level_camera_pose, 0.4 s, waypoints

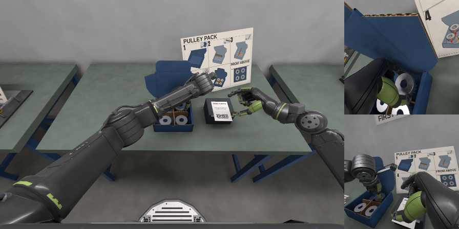R 230 403 369, -77 60 20, -2 -35 94, 39, tips 15 9 124, 15 84 125, 6 44 74, -10 40 66, -21 39 59. L 40 519 472, 0 100 0, 71 0 -70, 34, tips 15 -13 124, 15 -80 125, 6 -45 63, -10 -43 56, -22 -42 51. Base. Head 0 52. Camera 580, 0 78 62, 100 0 0
R558601342423560520498465594039t500500500i500500500m500500500r500500500l500500500 L510630368500600500571500430034t500500500i500500500m500500500r500500500l500500500 B500500500 E500500

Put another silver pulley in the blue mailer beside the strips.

R558601342423560521498465594039 L510636369500600500571500430019t501482497i501517497l501500500
